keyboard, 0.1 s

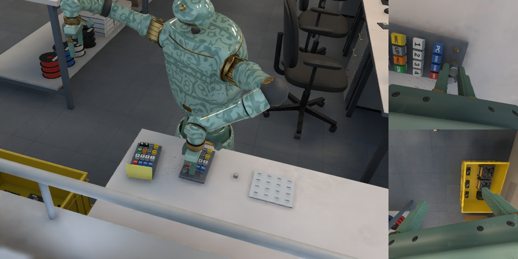R -475 823 1492, 0 100 0, -5 0 -100, 110. L 65 1028 972, 0 100 0, -28 0 -96, 18. Base. Camera 1817, 4 65 76, 100 -7 0

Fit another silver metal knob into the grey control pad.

L> f3 x17
